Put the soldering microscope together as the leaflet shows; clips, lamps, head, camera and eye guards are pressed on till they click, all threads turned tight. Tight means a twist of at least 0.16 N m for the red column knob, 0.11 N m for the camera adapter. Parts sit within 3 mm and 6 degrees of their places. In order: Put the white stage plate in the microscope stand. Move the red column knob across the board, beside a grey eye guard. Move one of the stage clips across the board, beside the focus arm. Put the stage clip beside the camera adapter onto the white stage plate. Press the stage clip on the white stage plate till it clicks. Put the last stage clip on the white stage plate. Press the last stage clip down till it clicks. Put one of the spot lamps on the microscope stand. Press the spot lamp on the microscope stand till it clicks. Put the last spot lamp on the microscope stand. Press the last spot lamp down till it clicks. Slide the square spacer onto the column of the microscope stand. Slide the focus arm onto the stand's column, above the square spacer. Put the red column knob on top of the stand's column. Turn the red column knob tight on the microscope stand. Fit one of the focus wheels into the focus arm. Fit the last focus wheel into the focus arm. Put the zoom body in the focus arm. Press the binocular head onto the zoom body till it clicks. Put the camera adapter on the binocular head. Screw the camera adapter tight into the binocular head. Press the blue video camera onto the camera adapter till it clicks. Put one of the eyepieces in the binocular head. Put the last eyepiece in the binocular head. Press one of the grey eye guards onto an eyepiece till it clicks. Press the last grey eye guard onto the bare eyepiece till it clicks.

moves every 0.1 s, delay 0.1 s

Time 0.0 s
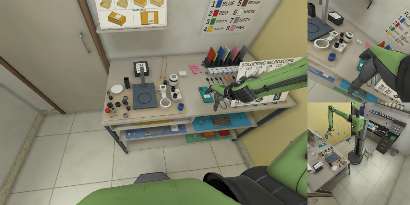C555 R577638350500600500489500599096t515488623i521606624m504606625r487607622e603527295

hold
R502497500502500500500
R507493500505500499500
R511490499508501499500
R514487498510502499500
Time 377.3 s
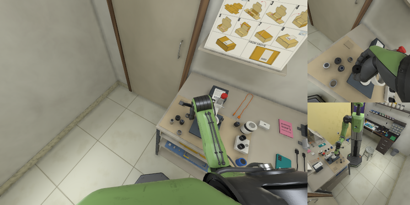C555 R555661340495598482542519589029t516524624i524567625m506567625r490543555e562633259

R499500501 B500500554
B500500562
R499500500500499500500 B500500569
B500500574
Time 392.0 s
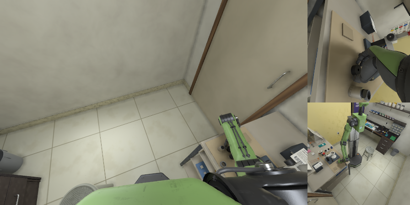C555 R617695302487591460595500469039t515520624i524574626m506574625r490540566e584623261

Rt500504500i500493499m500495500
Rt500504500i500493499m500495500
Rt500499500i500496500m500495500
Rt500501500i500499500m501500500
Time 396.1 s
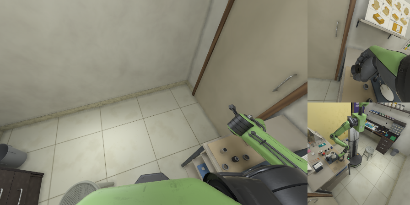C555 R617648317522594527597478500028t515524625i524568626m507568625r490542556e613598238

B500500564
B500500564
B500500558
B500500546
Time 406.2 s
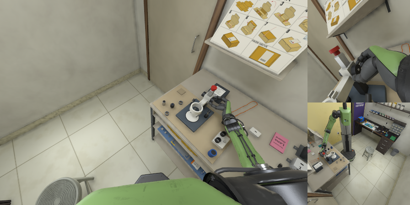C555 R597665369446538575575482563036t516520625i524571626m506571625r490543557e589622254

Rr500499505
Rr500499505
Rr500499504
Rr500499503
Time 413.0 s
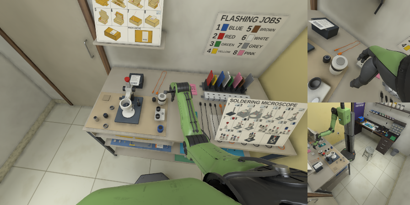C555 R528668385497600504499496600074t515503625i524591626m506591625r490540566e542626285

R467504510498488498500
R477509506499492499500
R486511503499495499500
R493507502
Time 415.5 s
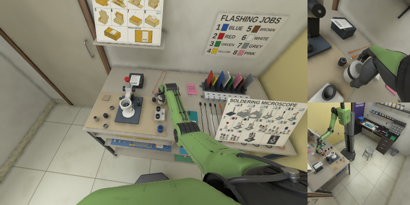C555 R514680389500600500482500598074t515503625i524591626m506591625r490540566e532619295

Ri500496500m500495500
Rt500504500i500496500m500495500
Ri500495500m500495500
Rt499504500m500495500
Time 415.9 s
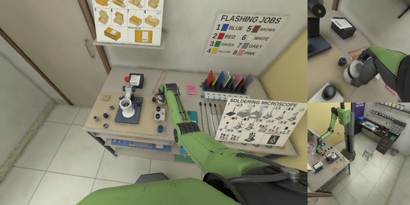C555 R514680389500600500482500598063t516507625i524586626m506584625r490540566e532619295

Rt499504500i500495500m500495500
Rt500504500i500495500m500495500
Rt500499500i500495500m501500500
Rt500505500i500498500m500497500
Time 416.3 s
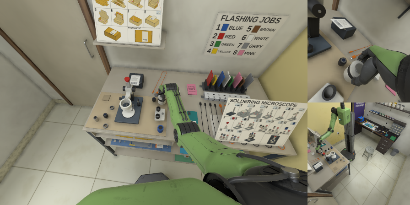C555 R514680389500600500482500598056t515510625i524581626m506581626r490540566e532619295

Rt501519498i499492499m500491498r500500498
Rt502533494i498486498m500484496r500500497
Rt503537491i498483497m500483495
Rt503537490i498481496m500480494r500500497
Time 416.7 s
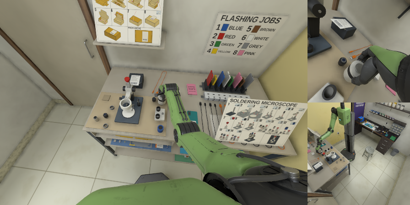C555 R514680389500600500482500598053t515512625i524579625m506580625r490540563e532619295

Rr500500497
hold
Rr500501497
R500497500
R500492500
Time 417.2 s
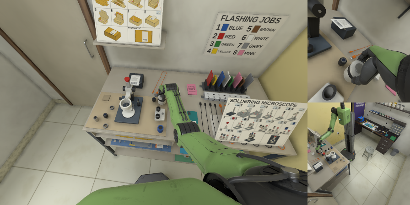C555 R514680389500600500482500598052t515512624i524579625m507579625r490541559e532619294

R502484501500501500500r500501498
R504476501
R512471498499503500500
R522471495499507500500r500501498
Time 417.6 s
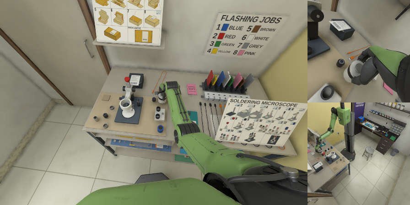C555 R516674389500600500484500599052t515512624i524579625m507579625r490542557e534620293

R532474493498510500500
R540478491498512500500
R543479489498514500500
R543480486498514500500
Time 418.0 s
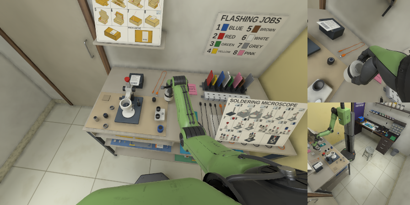C555 R530663386499600497499503600052t515512624i524579625m507579625r490543555e542623290

R541478485499514499500
R540478483499514499500
R539476481499515499500
R538475479499515499500
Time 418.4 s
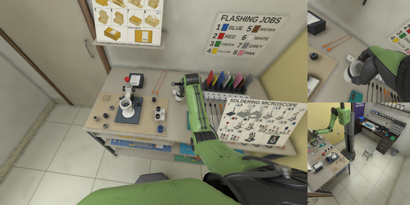C555 R546656380499600496518504598052t515512624i524579625m507579625r490543555e551624287

R536473477500515499500
R533472475501514498500
R531471473501514498500
R528471472501515498500
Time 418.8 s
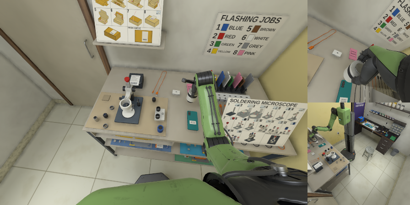C555 R561645370500600497539503592052t515512624i524579625m507579625r490543555e562624282

R525472472501514498500
R521475473502512498500
R516479476502510498500
R512482481501508498500
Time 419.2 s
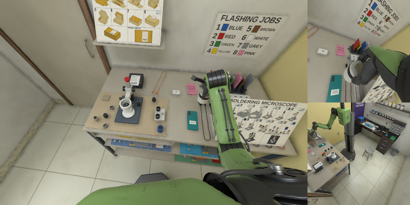C555 R573633357503600500559498581052t515512624i524579625m507579625r490543555e576623276

R507487488500505499500
R503494495500502499500
hold
hold
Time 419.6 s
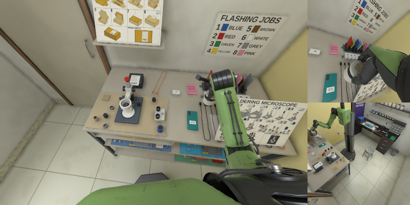C555 R576629353504600500564497577052t515512624i524579625m507579625r490543555e579622275

R499498499
B500500503
B500500510
B500500522
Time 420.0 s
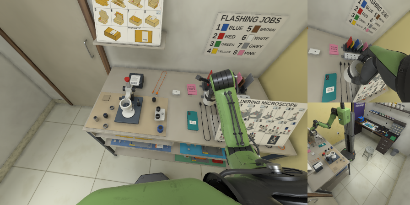C555 R576629353504600500564497577052t515512624i524579625m507579625r490543555e578622275

B500500533
R498498501 B500500544
B500500553
R498498500 B500500561
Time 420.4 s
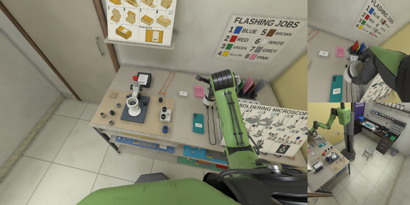C555 R576629353504600500564497577052t515512624i524579625m507579625r490543555e578622275

R498498500500500500500 B500500567
B500500573
B500500576
B500500578
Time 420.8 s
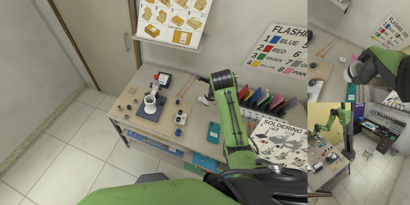C555 R576629353504600500564497577052t515512624i524579625m507579625r490543555e576622277

B500500578
B500500577
B500500574
B500500569
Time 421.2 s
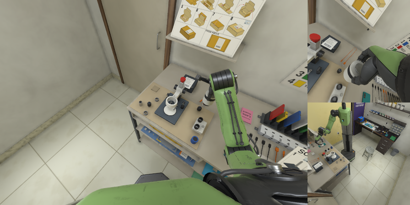C555 R576629353504600500564497577052t515512624i524579625m507579625r490543555e578622275

B500500562
Rt501537491i499482497m499480495 B500500554
B500500545
B500500535
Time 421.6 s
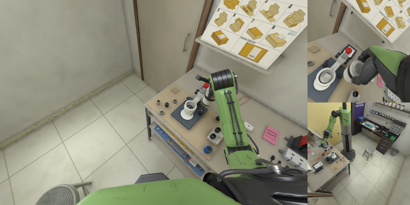C555 R576629353504600500564497577052t515512624i524579625m506579625r490543555e577622276

R500498499 B500500524
B500500513
R501498498
hold
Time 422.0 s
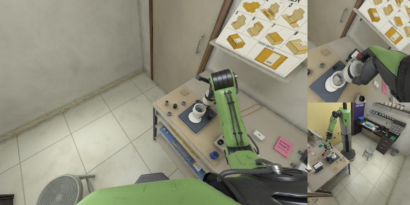C555 R576629353504600500564497577052t514512624i525579625m506579626r490543555e579622275

Rt504537491m499480494
hold
hold
R497506501500499501500
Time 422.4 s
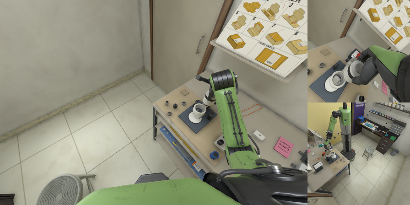C555 R576629353504600500564497577052t514512624i525579625m506579626r490543555e578622275

R495515502500497501500
R493523502500496502500
R493527502500496502500
R494528501500496501500
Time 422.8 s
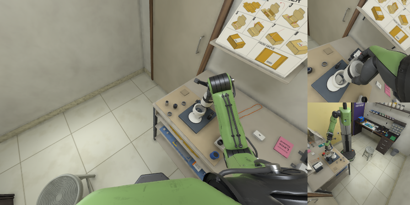C555 R574637354503600500561498579052t515512624i525579625m506579626r490543555e576625271

R495525500500496501500
R497518500500497501500
R498511500500498500500
R498505499
